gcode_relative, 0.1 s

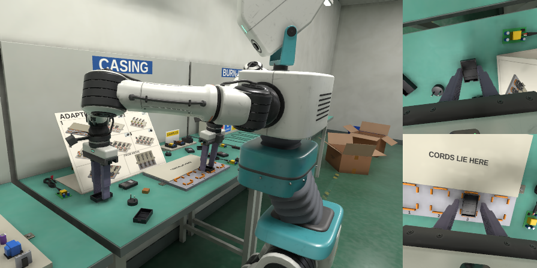R 385 -109 833, 14 0 -99, -1 -100 0, 56. L 514 325 823, 0 0 -100, 100 -2 0, 38. Base. Camera -201 782 1227, 56 -80 -23, -81 -58 5

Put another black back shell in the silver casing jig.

T1 G91 G1 X3.3 Y-4.6 Z10.4 A0.1 B0.1 C1.0 S56.2
T2 G91 G1 X-3.0 Y-5.3 Z11.2 A0.0 B0.1 C2.0 S34.6
